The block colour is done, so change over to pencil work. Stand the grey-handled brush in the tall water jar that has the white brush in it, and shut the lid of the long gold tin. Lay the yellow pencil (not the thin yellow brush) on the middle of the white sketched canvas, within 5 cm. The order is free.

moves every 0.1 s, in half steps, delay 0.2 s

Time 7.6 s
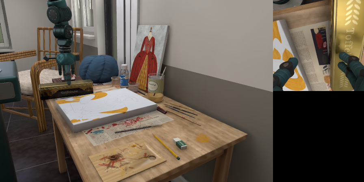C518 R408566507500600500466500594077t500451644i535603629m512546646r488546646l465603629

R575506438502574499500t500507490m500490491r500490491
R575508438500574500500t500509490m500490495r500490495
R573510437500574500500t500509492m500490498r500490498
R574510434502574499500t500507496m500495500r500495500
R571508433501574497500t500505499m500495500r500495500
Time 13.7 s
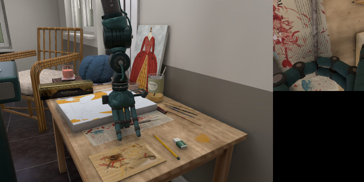C518 R486588419505600492537491408000t500487629i535586642m512505631r488505631l465587642

R520428564501430473500
R521440567498428470500
R520448565495428469500
R520448565495428469500
R523446566492428468500
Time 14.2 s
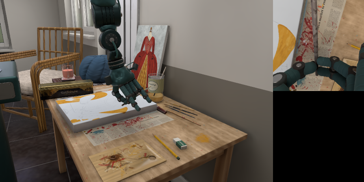C518 R491569433528596501577478440000t500487629i535586642m512505631r488505631l465586642

R523446566489430465500
R522446569486432464500
R524446568484434463500
R525446570480434461500
R524446568479436457500
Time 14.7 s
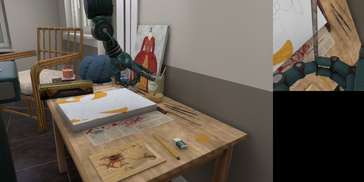C518 R498554451550585518586449499000t500487629i535586642m512505631r488505631l465586642

R525446570478438455500
R525446570475440454500
R525444572472442451500
R525444572471446449500
R526442574470450448500
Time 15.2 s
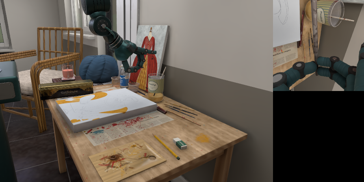C518 R504539470565567534546429553000t500487629i535586642m512505631r488505631l465586642

R526444574467454447500
R526444574466458443500
R526444574465460441500
R530444577463464437500
R537448578463468437500
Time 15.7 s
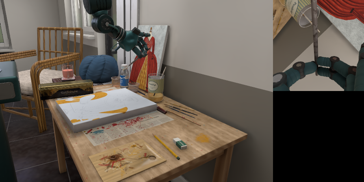C518 R512524490575545548483442580000t500487629i535586642m512505631r488505631l465586642

R547460582463474442500
R562472580463478446500
R561490567470484461500
R550502543480492476500
R529504522491498489500
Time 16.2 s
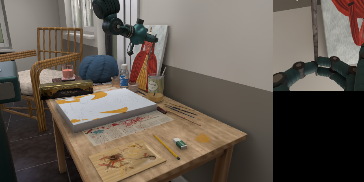C518 R524513511579523556444491582000t500487629i535586642m512505631r488505631l465586642

hold
R502500499500500500500
hold
hold
R499522498
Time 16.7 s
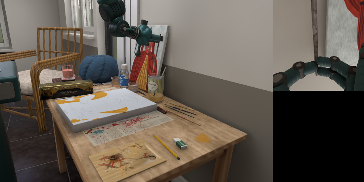C518 R529513515580520557442500581000t500487629i535586642m512505631r488505631l465586642

R499548498
R500572500
R500584500
R500592500
R500594500
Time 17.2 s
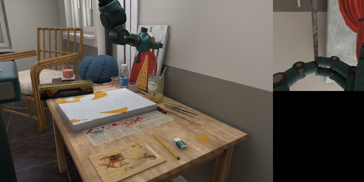C518 R529524515580521557442500581000t500487629i535586642m512505631r488505631l465586642

R500590500
R498582501
R500562500
R500542500
R500520500
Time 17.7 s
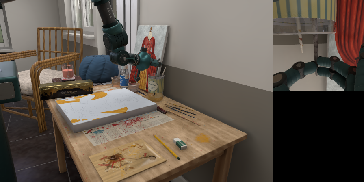C518 R529547515580521557442500581000t500487629i535586642m512505631r488505631l465586642

hold
R500500500
hold
Rt500504498i500504497m500497499r500497499l500505497
Rt500501499i500502499m500499499r500499499l500502499
R500502500t500499500i500501500m500501500r500501500l500500501
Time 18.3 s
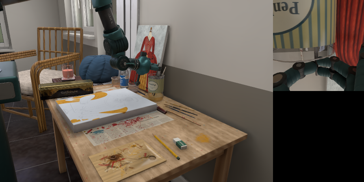C518 R529551515580520557442500581000t500487629i535586642m512505631r488505631l465586642

hold
R500504500t500498500m500502500r500502500l500499501
R500500500t500497500i500507495m500506500r500506500l500507495
R499496498t500494499i500510493m500509499r500509499l500512492
R493480494t500491500i500510493m500511499r500511499l500513490
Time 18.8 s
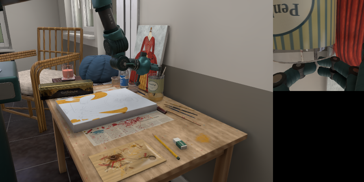C518 R529551515580520557442500581001t500486629i535586642m512506631r488506631l465585642

R485468487i500509493m500509500r500509500l500510492
R466464467500502504500t500495500i500507494r500506500l500507494
R450472441501504513500t500499499
R456490410504512529500
R474510387506520543500i500504496
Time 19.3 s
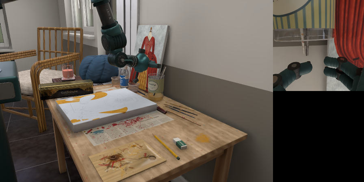C518 R526546511580521556442499582021t500479629i535598634m512518631r488518631l465600632

R490526380508528553500l500501499
R497532376510534557500i500503498
R500534377510538557500i500505496
R501534375510540557500i500504496
R503534378511544554500i500503497
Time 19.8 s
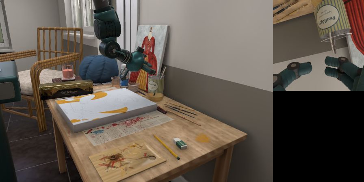C518 R519549484576548544464476590022t500479628i535598633m512519631r488519631l465602629

R504534380511548554500i500502498
R505532379510550552500i500504496
R505534378509552551500i500504496
R503534378509554549500
R504534380508556547500
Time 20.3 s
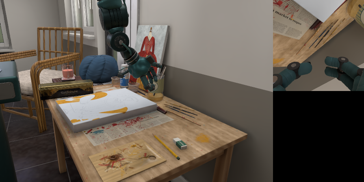C518 R519559451559578522518461590022t500479628i535600632m512519631r488519631l465602629

R504534380507558545500
R504536382505560546500
R503550394502554545500
R504562411501546541500
R503570442499530531500
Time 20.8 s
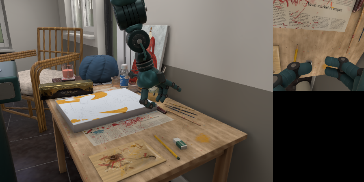C518 R520568419528596506573474563022t500479628i535600632m512519631r488519631l465602629

R501560473500514520500
R500538491500504511500
hold
hold
hold
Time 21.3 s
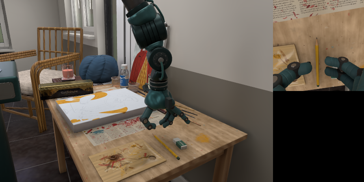C518 R520583405505600503590495543022t500479628i535600632m512519631r488519631l465602629

R500518500
R501536497
R500546496
R501546497
R500538500
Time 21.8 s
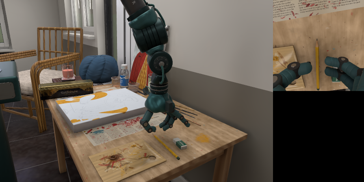C518 R520587405505600503590495543022t500479628i535600632m512519631r488519631l465602629

R500528500
R500514500
hold
hold
hold
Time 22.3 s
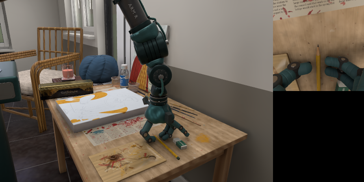C518 R520595405505600503590495543022t500479628i535600632m512519631r488519631l465602629

R500502500
R500506500
R500506500
R500498500
Rt500499502
R500500500
Rt500500501
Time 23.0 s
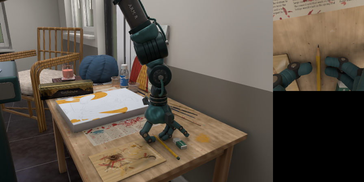C518 R520595405505600503590495543021t500479627i535600632m512519631r488519631l465602629

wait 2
Rt500503500i500503497m500496500r500496500
Rt500505500m500495500r500495500
Rm500495500r500495500
Rt500504500m500495500r500495500
Rt500503500m500495500r500495500
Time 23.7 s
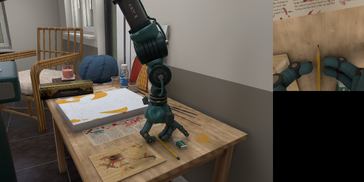C518 R520595405505600503590495543016t500481628i535599632m512515631r488516631l465602629

Rt500503500m500495500r500495500
Rt500504500m500495500r500495500
Rt500504500m500495500r500495500
Rt500504500m500495500r500495500
Rt500504500r500496500
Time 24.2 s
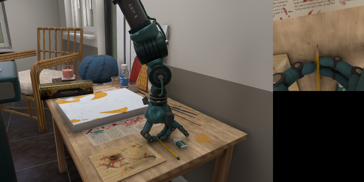C518 R520595405505600503590495543005t500485628i535599632m512509631r488509631l465602629

Rt500501499m500499499r500499499
R500502500t500502498i500501499m500498498r500498498l500496504
Ri500498502l500494505
Rt500504498i500496503m500496498r500497498l500494505
Ri500495503m500497499r500497499l500494505
Ri500496503l500494505
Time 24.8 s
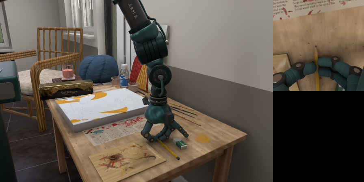C518 R520595405505600503590495543001t500487628i535597634m512506631r488506630l465599633

Ri500494504l500493505
R500494500i500493504l500496503
R500486500i500495503
R500466500i500495503l500497502
R498442501i500495503l500498501
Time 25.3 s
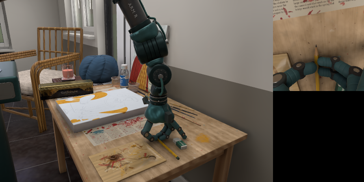C518 R520594405505600503590494543001t500487628i535589640m512506631r488506631l465592638

R487422515
R469412538500498500500l500499501
R445426564499494498500i500498501l500497502
R428458585501492497500
R417486598502490499500l500501499
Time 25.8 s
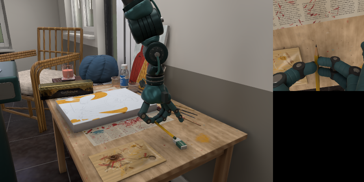C518 R516577410506600503590494544001t500487628i535583643m512506631r488506631l465590639

R412498603502488499500l500501499
R412498603502486499500l500500499
R414500602502486499500l500498501
R416500601502484499500l500496502
R412500603502484499500l500495503
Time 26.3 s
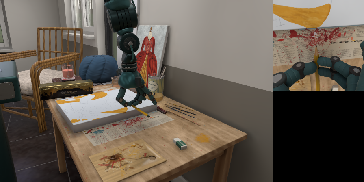C518 R494573436507600504584492553001t500487628i535583643m512506631r488506631l465587640

R413500600501484497500
R414500602501482497500
R414502602502480499500
R412502603504480500500
R422516591504482498500
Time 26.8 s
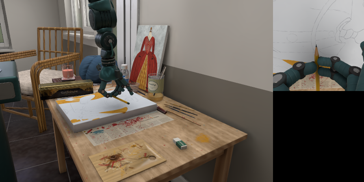C518 R471574462508599506575489565001t500487628i535583643m512506631r488506631l465582643

R438540572502486499500
R458556547500490500500
R481554522
R496538506
hold
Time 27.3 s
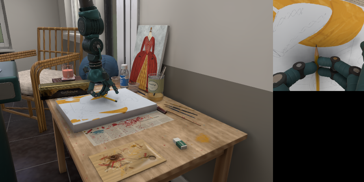C518 R455582481508599508566488574001t500487628i535583643m512506631r488506631l465582643

hold
R500500500
hold
Rt500501499m500498499r500498499
R500502500t500499500m500499500r500499500
Rm500501500r500501500
R500500500t500499500
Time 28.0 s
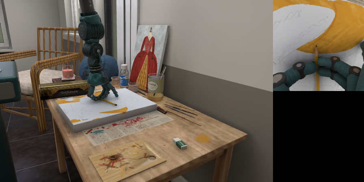C518 R455585482508599509566488574001t500487628i535583643m512506631r488506631l465582643

R499488498t500499500m500502500r500502500
R499472498t500498500m500502500r500502500
R497450497t500495500i500507496m500507500r500507500l500508496
R493426494t500492501i500513492m500510500r500510500l500513492
R488408488t500489501i500513491m500512500r500512500l500515489
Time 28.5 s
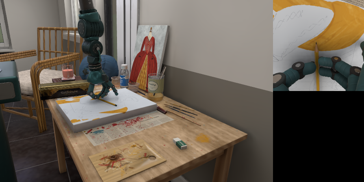C518 R455582481508599509566488574004t500486628i535583643m512508631r488508631l465582643

R481402482t500488500i500512491m500513500r500513500l500510492
R478412479t500487500i500509493m500513500r500512500l500508493
R481434482t500486502i500507495m500512500r500512500l500508493
R488458488t500486507i500504497m500512504r500512504l500506495
R495482494t500486510m500511508r500512508l500506495
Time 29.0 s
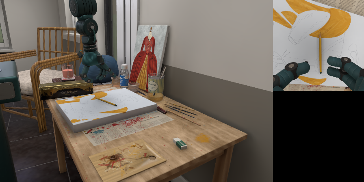C518 R450559477509599509566487574033t500473629i535600631m512525631r488525631l465595636

Rt500491508m500508507l500506495
Rt500496503l500506494
Rl500504496
Rt500499500
Rt500500499l500504496
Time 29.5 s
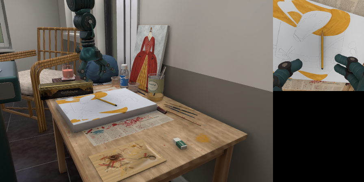C518 R449555476508599509566488574060t500460637i535602629m512538639r488538639l465600631

Rl500504496
hold
hold
hold
hold
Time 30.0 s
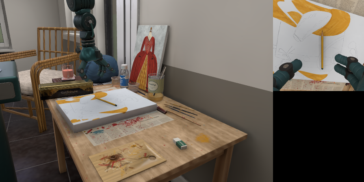C518 R449556476508599509566488574060t500459637i535602629m512538639r488538639l465599632

hold
hold
hold
hold
hold
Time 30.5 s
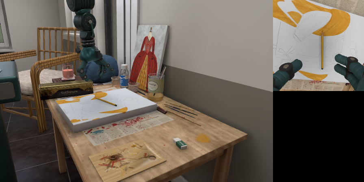C518 R449556476508599509566488574060t500460636i535602629m512538639r488538639l465599632

done
